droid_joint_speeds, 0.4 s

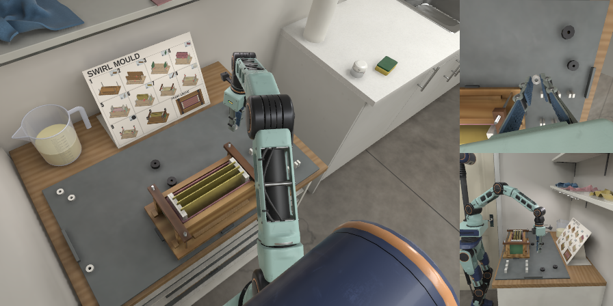R joints 29 53 -2 65 2 61 -47, 581 -324 115, 2 -1 -100, 27 -96 1, 21. Torso joints 447. Base. Camera -1 222 1052, 42 -39 -82, -60 -80 8

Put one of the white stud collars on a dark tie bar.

[-0.10, -0.67, 0.00, 0.75, -0.02, -0.09, 0.09, 1.00, 0.000, 0.000, 0.000, 0.000]
